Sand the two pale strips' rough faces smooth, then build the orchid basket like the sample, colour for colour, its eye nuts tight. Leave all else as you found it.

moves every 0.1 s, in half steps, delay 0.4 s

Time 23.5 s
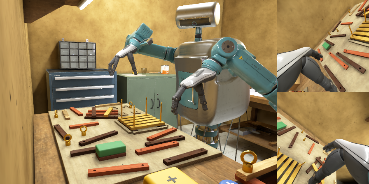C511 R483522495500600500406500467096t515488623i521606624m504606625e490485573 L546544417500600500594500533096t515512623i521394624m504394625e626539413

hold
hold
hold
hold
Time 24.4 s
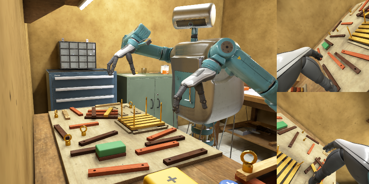C511 R482522496500600500407500463096t515488623i521606624m504606625e485485575 L547544420500600500593500537096t515512623i521394624m504394625e628538422

R425506561500476500500t500512500i500489500m500488500 L432460454500510502500t500488500i500511500m500512500
R445510547500482500500t500512500i500489500m500488500 L454458469500510502500t500488500i500511500m500512500
R457510536500486500500t500513500i500489500m500488500 L466458476500508502500t500487500i500511500m500512500e482436482
R458512534500486500500t500511500i500489500m500488500 L469458475500506502500t500489500i500511500m500512500e466480488
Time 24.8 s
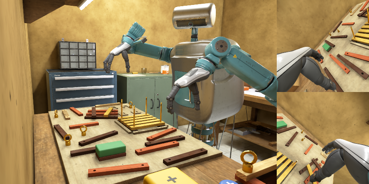C511 R474519503500600500411500455084t515497624i521595626m504597625e483486585 L538543415500600500595499533084t515503624i521405626m504403625e623531416

R453520537500486500500t500501500i500499500m500497500 L464454476500508502500t500499500i500501500m500503500
R448540542500482500500t501511499i500492499m500496499e504522546 L455444472500512500500t501489499i500508499m500504499
R445556543500478500500t500501500i500496500m500496500 L450432468500514500500t500499500i500504500m500504500
R460562534500478500500t500503500i500496500 L455438474500512502500t500497500i500504500
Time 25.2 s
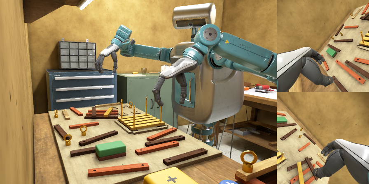C511 R461521513500600500419500442054t515512625i521581626m504582625e482491599 L527535407501600500597499526054t515488625i521419626m504418625e618512409

R477558520500484500500t500509499i500494499m500497500 L465452480498510502500t500491499i500506499m500503500
R494536507500490502500t500501500i500499500m500499500 L483472486t499499500i500501500m500501500
Ri500501500 Li500499500
R500502500500500500500
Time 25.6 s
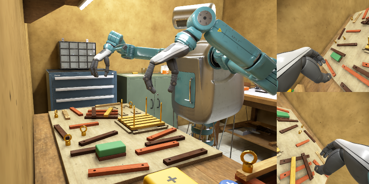C511 R450529522500600500427500432037t516521624i521573625m504575625e482496608 L518523401500600501598499518037t516479624i521427625m504425625e601516407

Lt500502500
Ri500501500 L500500500500500500500i500499500
hold
Le511486496
